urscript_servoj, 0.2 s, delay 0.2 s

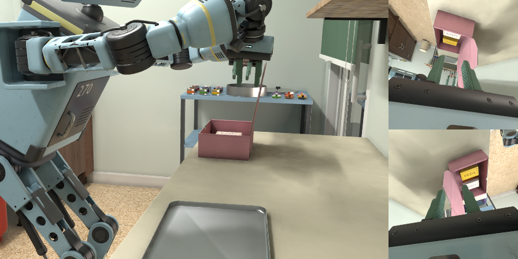R joints 121 26 -66 57 99 -102 -48, 635 -183 1061, -3 38 -93, -99 10 8, 36. L joints 109 48 -63 74 124 -87 -62, 585 241 1037, -4 -77 -64, 100 -1 -4, 36. Torso joints 384. Base. Camera 696 -1324 1168, -17 96 -21, 98 18 2
servoj([2.1192, 0.4609, -1.1562, 1.0017, 1.7237, -1.7793, -0.8365]) # right
rq_move(172) # right
servoj([1.8982, 0.8457, -1.0963, 1.2880, 2.1684, -1.5163, -1.0792]) # left
rq_move(171) # left
set_torso([0.384])
set_base([0.000, 0.000, 0.0000])

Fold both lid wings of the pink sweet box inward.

servoj([2.1625, 0.3015, -1.1713, 0.6696, 1.6817, -1.7880, -1.1034]) # right
servoj([1.9892, 0.5592, -1.1427, 0.8543, 2.1071, -1.5735, -1.2110]) # left
set_torso([0.385])
set_base([0.000, 0.000, -0.0001])
